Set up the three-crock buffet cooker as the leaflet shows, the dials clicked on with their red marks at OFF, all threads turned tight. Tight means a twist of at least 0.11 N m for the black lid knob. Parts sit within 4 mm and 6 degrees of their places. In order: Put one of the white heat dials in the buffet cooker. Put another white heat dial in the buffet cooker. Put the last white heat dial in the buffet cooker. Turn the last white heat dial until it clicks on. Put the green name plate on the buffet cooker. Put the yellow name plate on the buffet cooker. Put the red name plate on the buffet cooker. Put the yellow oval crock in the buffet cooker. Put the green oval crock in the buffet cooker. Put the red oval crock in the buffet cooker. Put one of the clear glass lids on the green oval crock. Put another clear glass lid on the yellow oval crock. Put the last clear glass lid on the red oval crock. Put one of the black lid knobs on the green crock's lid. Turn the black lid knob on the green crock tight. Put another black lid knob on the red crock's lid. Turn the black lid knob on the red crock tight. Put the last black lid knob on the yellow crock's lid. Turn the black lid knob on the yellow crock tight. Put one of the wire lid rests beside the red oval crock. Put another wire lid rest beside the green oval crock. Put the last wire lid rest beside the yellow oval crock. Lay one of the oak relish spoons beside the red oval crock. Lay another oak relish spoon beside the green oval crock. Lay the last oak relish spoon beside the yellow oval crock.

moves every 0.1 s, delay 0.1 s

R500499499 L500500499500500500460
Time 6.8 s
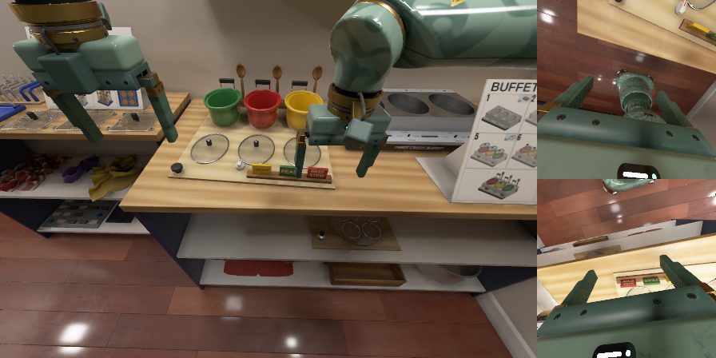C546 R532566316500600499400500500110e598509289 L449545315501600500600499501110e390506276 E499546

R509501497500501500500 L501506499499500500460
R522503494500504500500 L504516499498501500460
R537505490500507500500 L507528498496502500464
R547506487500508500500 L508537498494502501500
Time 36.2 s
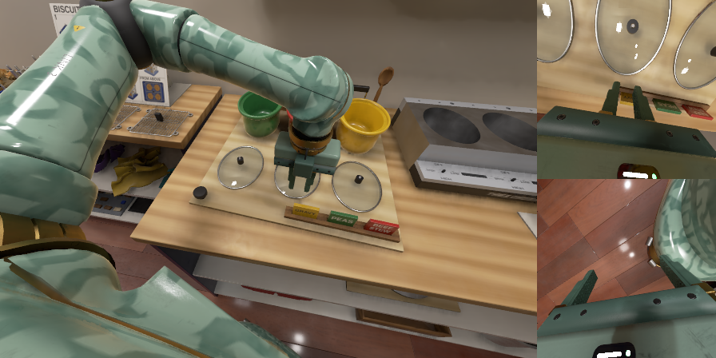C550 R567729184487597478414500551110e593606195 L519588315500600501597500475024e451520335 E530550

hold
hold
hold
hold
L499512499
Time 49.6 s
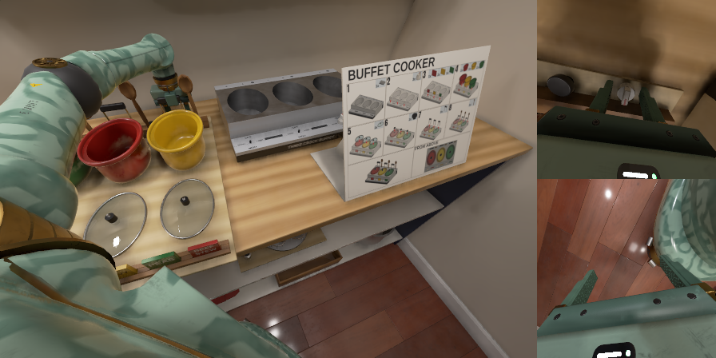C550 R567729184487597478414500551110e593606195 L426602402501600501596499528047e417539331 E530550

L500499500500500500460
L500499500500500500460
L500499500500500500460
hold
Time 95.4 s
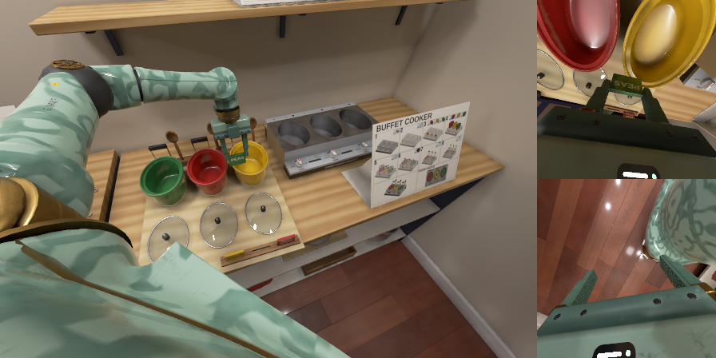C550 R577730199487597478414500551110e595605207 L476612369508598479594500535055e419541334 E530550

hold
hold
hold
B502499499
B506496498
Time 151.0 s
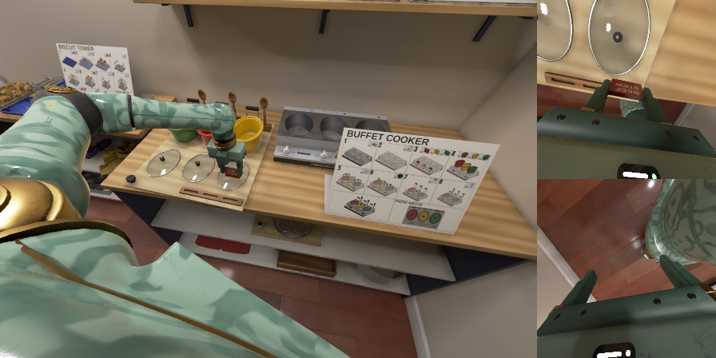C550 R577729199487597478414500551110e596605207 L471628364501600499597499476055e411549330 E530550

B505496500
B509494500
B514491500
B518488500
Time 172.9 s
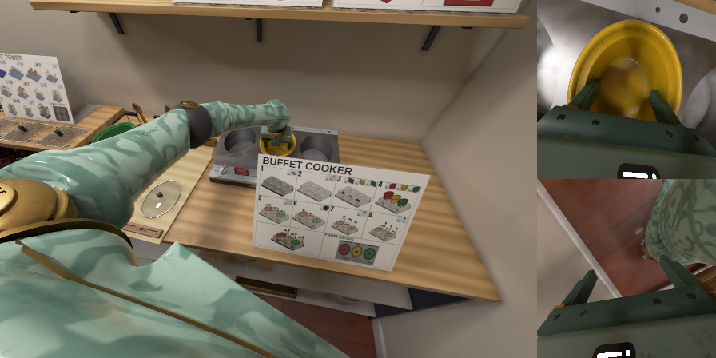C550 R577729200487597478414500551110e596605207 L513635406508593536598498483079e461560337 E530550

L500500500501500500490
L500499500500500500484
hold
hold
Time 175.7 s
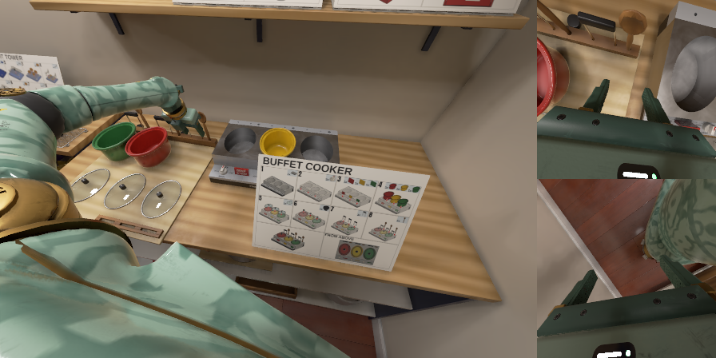C550 R577730199487597478414500551110e596605207 L431617406508593537598500479058e399547322 E530550

hold
B499503500
B497508500
B495514500
B493520500
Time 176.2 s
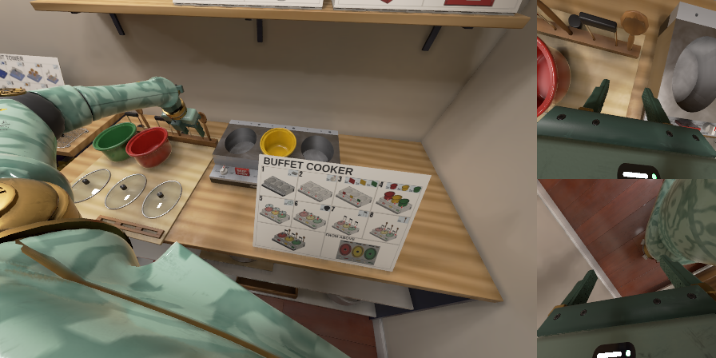C550 R576730200487597478414500551110e594605207 L431616406508593537598500479058e398547322 E530550

B491526500
B490530500
B488534500
B487538500
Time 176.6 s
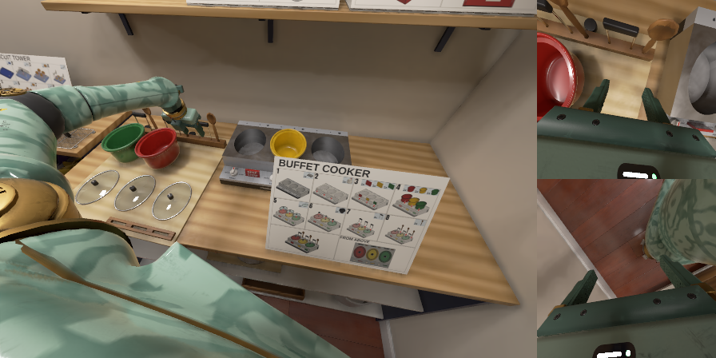C550 R577730200487597478414500551110e593605208 L431617406508593537598500479058e397547322 E530550

B486540500
B485541501
B485543501
B485543500
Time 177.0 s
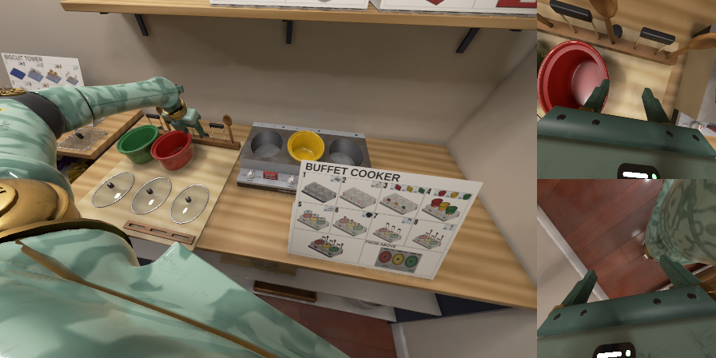C550 R577730199487597478414500551110e593605208 L431617406508593537598500479058e397547322 E530550

L499500500 B485542500
B486540500
B487538500
B488534500
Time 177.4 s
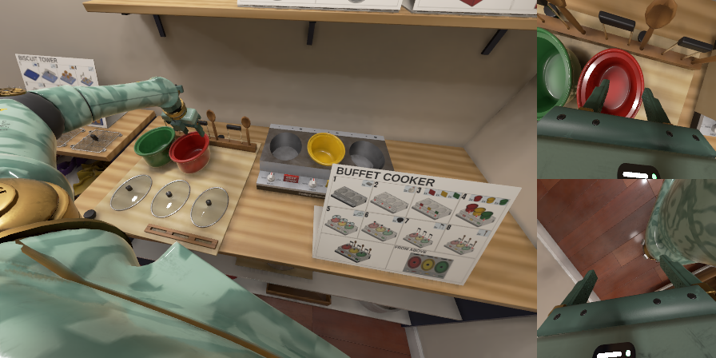C550 R577729199487597478414500551110e594605208 L431617406508593537598500479058e398547322 E530550

B490530500
B491525500
B493520500
B495514500
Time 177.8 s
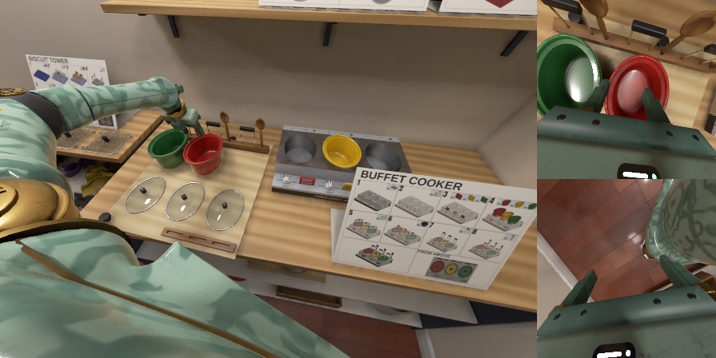C550 R577729199487597478414500551110e595605207 L431617406508593537598500479058e399547322 E530550

B497508501
hold
hold
hold
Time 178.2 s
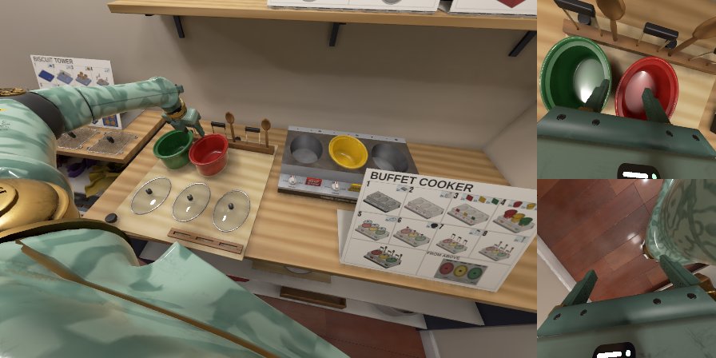C550 R577730199487597478414500551110e596605207 L431617406508593537598500479058e400547322 E530550

hold
hold
L488502500
L476505501
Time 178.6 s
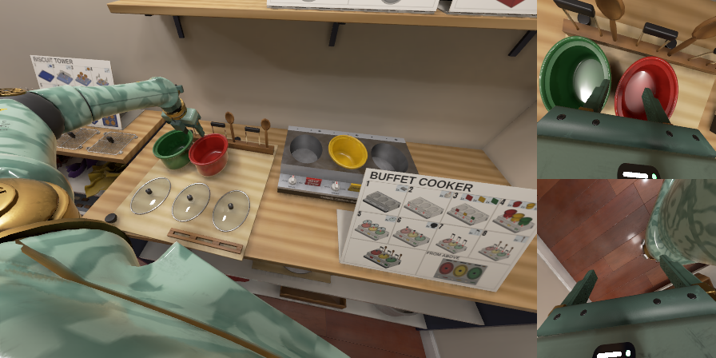C550 R577730199487597478414500551110e596605207 L431617406508593537598500479058e399547321 E530550

L463508501500501500500
L456509501
L456509501500501500500
L465507501
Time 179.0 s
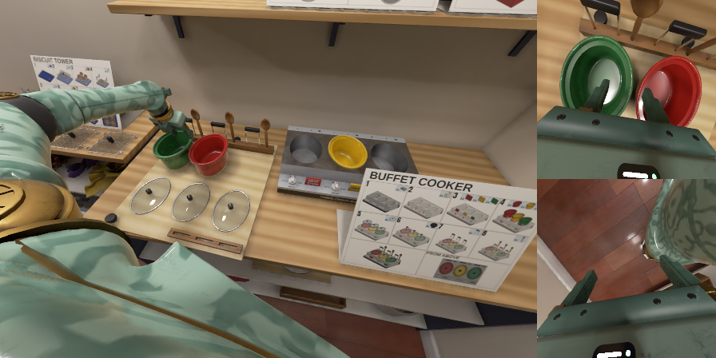C550 R577730199487597478414500551110e596605207 L415620407509593537597500478058e397548319 E530550

L474505501
L484503500
L493501500
hold
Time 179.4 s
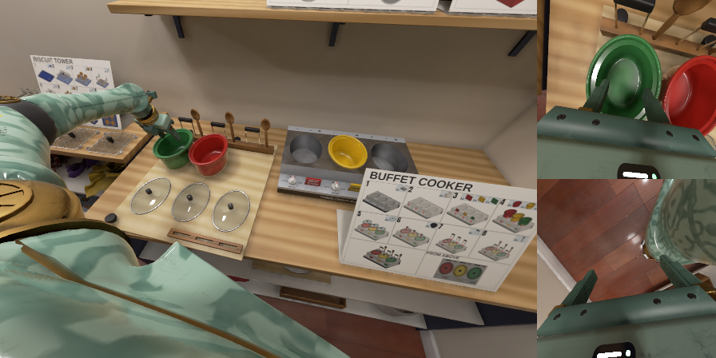C550 R577730199487597478414500551110e596605207 L405623408509593537597499477058e397549319 E530550

L500499500
hold
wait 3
L501510501500502500500
L502521503500503499500
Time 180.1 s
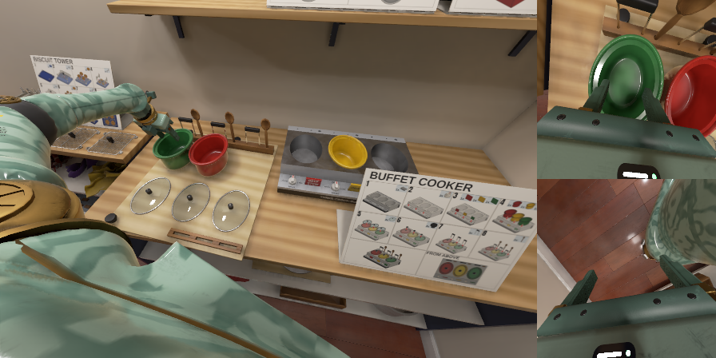C550 R577730200487597478414500551110e596605207 L405623408509593537597500477058e397549319 E530550

L503528505
L502529506
L502525505
L501516503
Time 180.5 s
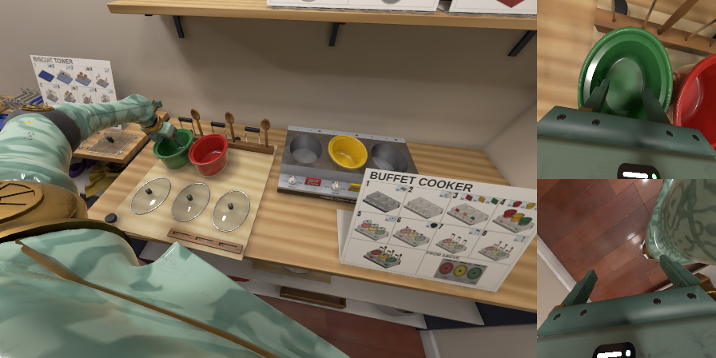C550 R577730199487597478414500551110e596605207 L406635410511593536597498475058e405557324 E530550

L500508501
hold
hold
hold
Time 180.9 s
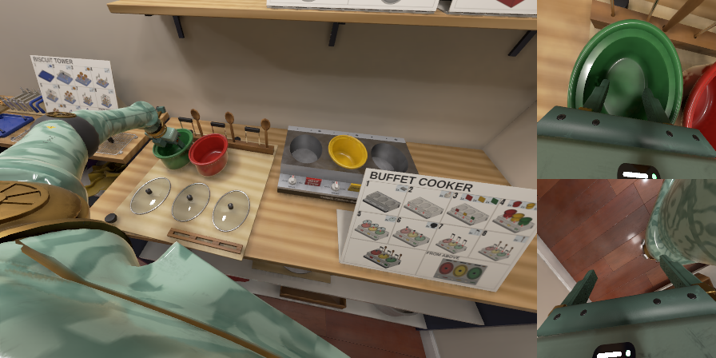C550 R577730200487597478414500551110e596605207 L406638411511592537597499475058e406559324 E530550

hold
hold
L499499500
hold
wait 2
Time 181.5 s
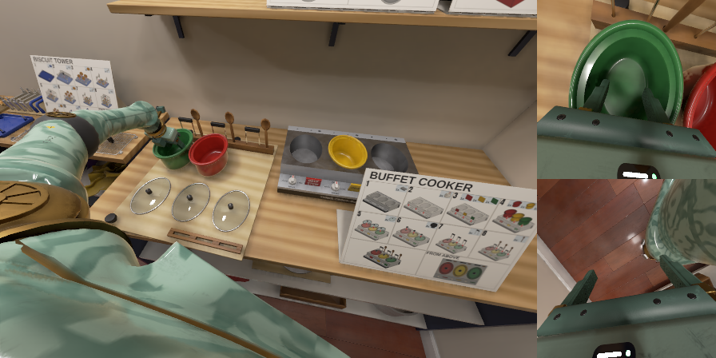C550 R577730199487597478414500551110e596605207 L406638411511592537597499475058e406558324 E530550

L500500500500501500522
hold
L500499499500500500500
hold
hold
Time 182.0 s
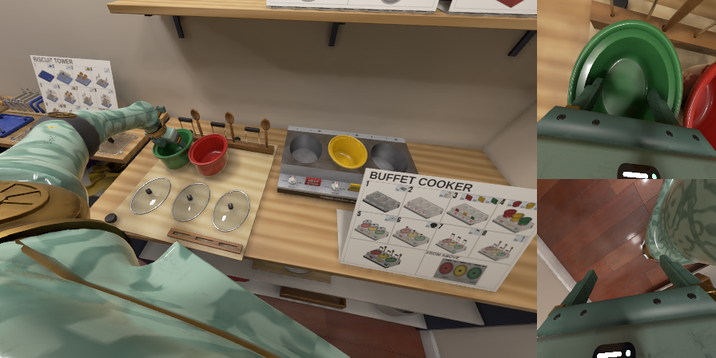C550 R577730199487597478414500551110e596605207 L406638411511593536597499474079e406558324 E530550

hold
L500498500500500500519
hold
hold
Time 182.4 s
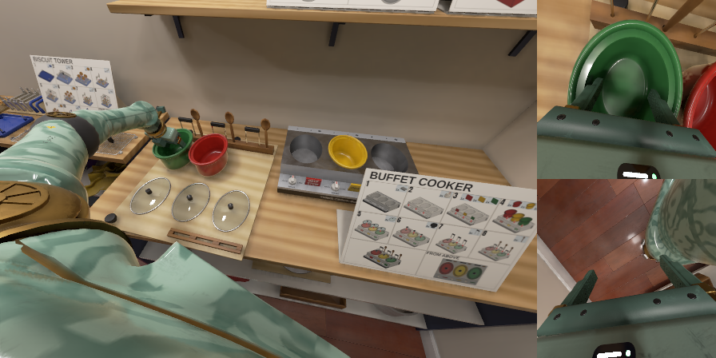C550 R577729199487597478414500551110e596605207 L406638411511593536597499474083e406559324 E530550

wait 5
L500497499
hold
hold
hold
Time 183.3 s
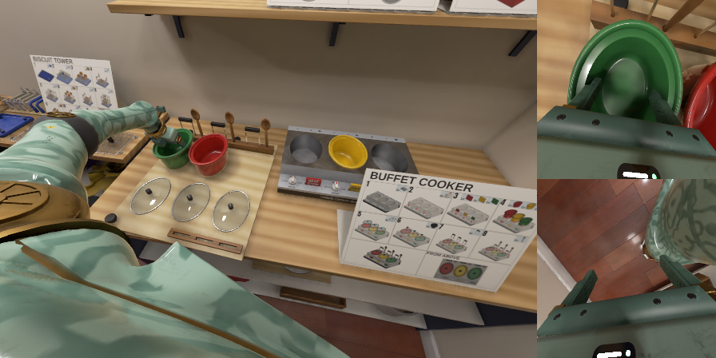C550 R577729199487597478414500551110e596605207 L406638411511593536597499474084e406558324 E530550

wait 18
L500491499
L500483499
L499471500
L500462499
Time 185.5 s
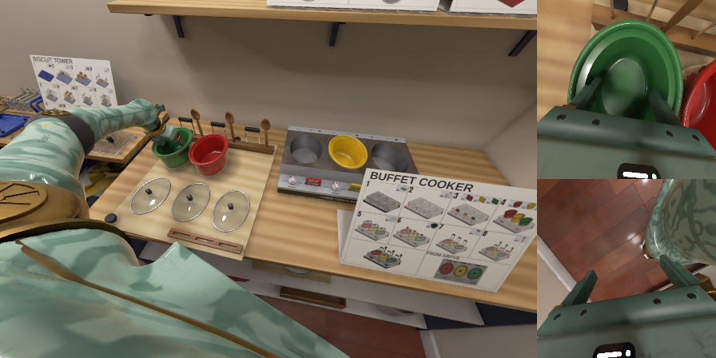C550 R577729199487597478414500551110e596605207 L406634410511593536597499474084e403555323 E530550

L502451499500499499500
L507445498500498499500
L515445496501496500500
L525450493501494500500
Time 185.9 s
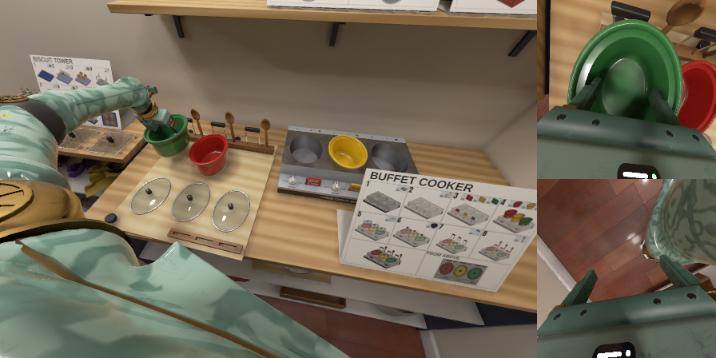C550 R577729199487597478414500551110e596605207 L408614410510593536597499476084e396546319 E530550

L535459489501492500500
L544465487501491499500
L548471486501490499500e500491502
L549474486500489499500
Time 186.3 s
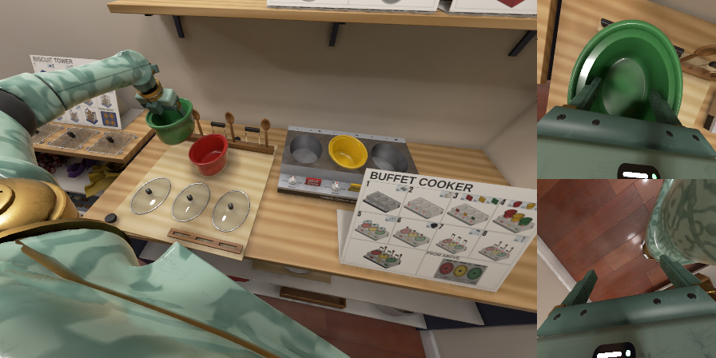C550 R577729199487597478414500551110e596605207 L423598405505593538599499489084e394542317 E530550

L550475485500489500500
L551476485500489500500
L550476485500490499500
L547477485500490499500
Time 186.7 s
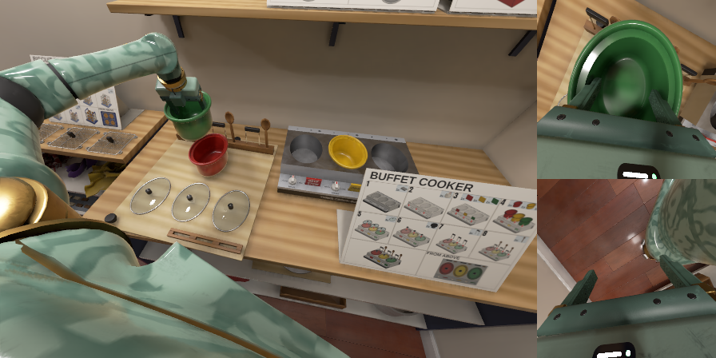C550 R577729199487597478414500551110e596605207 L443588398498593537600500507084e400540322 E530550

L539480487501492500500
L530485490501494500500
L517491494
L506495498
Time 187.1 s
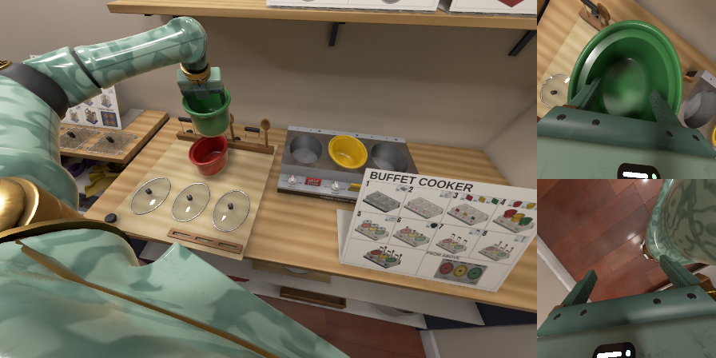C550 R577729199487597478414500551110e596605207 L457582394493593537598500519084e406538327 E530550

hold
hold
L501497499500500500500
hold
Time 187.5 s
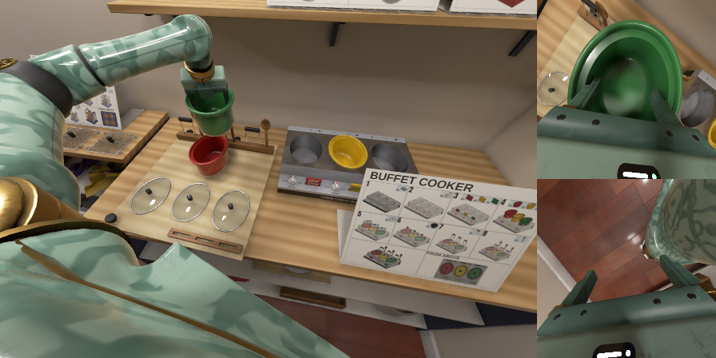C550 R577729199487597478414500551110e596605207 L458582394493593537598500518084e406538327 E530550

B500500499
B502497492
B507490480
B511482465
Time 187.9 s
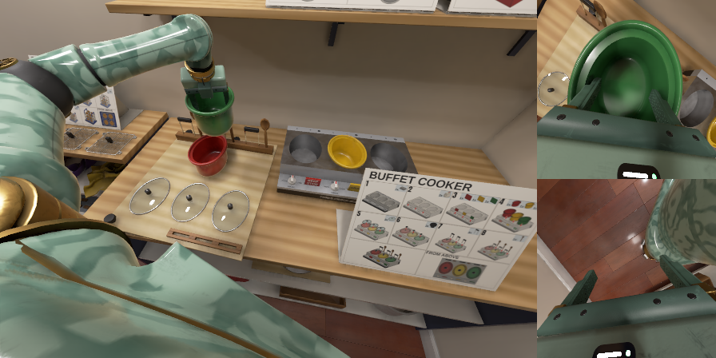C550 R578729199487597478414500551110e598605206 L458582394494593537598499518084e410538328 E530550

B515476453
B518471442
B520467434
L500497498 B521464428
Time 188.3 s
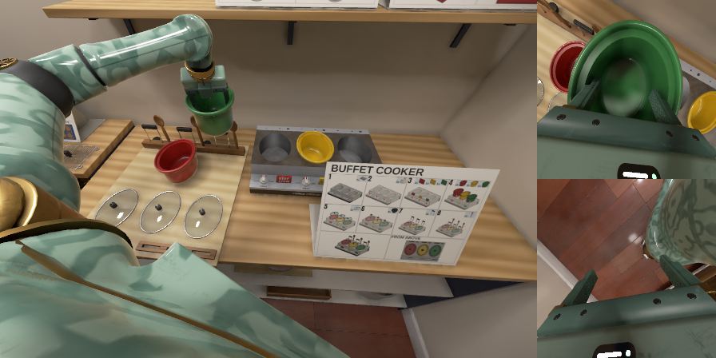C550 R577729199487597478414500551110e598605204 L458582394494593537598500518084e412538329 E530550

B522462426
B521463427
B520466432
B518471441
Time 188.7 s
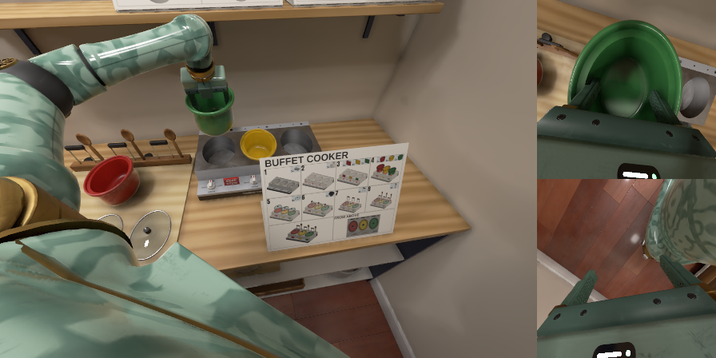C550 R576730199487597478414500551110e597605205 L458582393493593537598500518084e410538329 E530550

B515476452
B511482465
B507489479
hold
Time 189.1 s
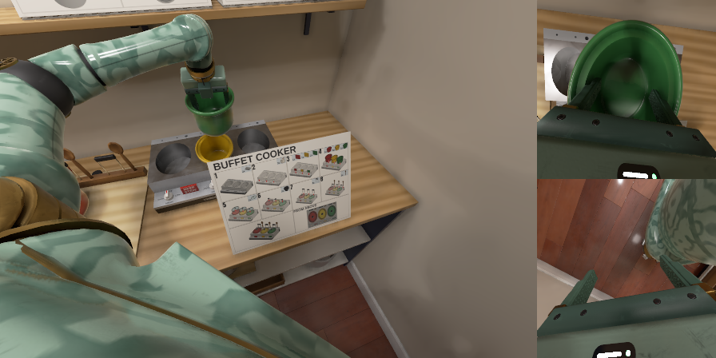C550 R576730199487597478414500551110e595605206 L458582394493593537598500518084e406538328 E530550

hold
hold
hold
hold
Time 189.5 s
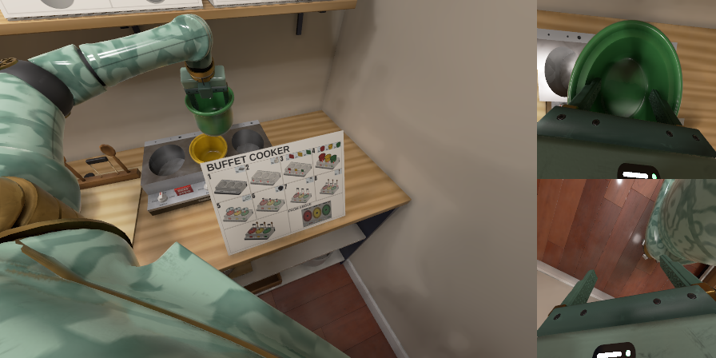C550 R577729199487597478414500551110e596605207 L458582394493593537598500518084e407538327 E530550

L500499499
hold
hold
L508505504500499500500
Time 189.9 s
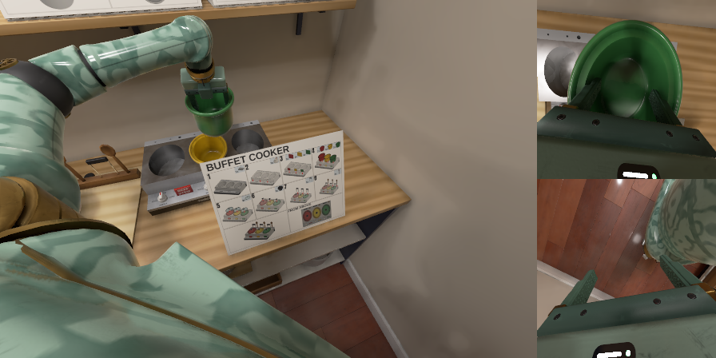C550 R577729199487597478414500551110e596605207 L458582394493593537598500518084e406538327 E530550

L516515509500497500500
L523525515500496500500
L527531519500495500500
L530534520500495500500
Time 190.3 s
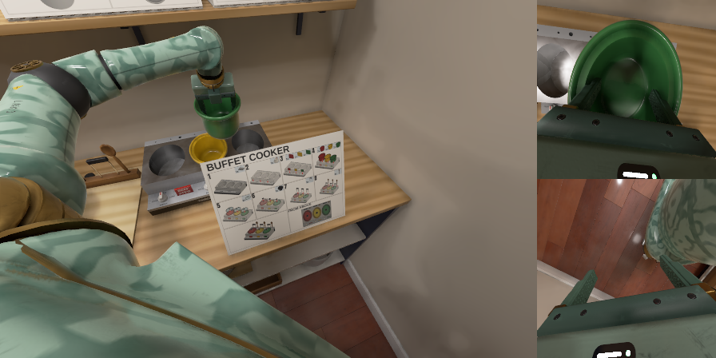C550 R577729199487597478414500551110e596605207 L465591399492593536597500523084e417542333 E530550

L531533520501495501500
L528529517501495501500
L523524513500496500500
L516516509500497500500
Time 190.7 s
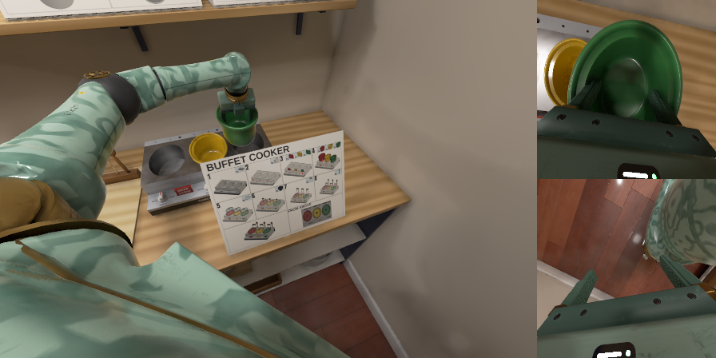C550 R577729199487597478414500551110e596605207 L477606408488593535595501531084e433548338 E530550

L510508506
L505502502
hold
hold
